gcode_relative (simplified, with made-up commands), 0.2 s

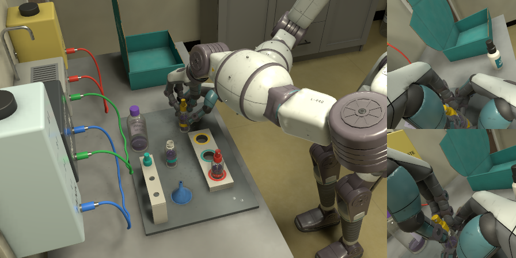R 647 -93 64, 80 35 -50, 40 -92 0, 25, tips 23 35 153, 29 82 154, 6 81 155. L 647 -94 109, 1 1 -100, -52 85 0, 12, tips 24 -43 153, 30 -75 155, 5 -76 154. Base. Camera 890 853 901, -20 -71 -67, -96 29 -2

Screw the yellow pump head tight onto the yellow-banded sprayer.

T1 G91 G1 X-0.2 Y-0.4 Z-0.2 A0.0 B0.1 C3.8 S10.5
T2 G91 G1 X-0.1 Y1.2 Z0.1 A0.1 B-0.2 C-13.5 S0.0
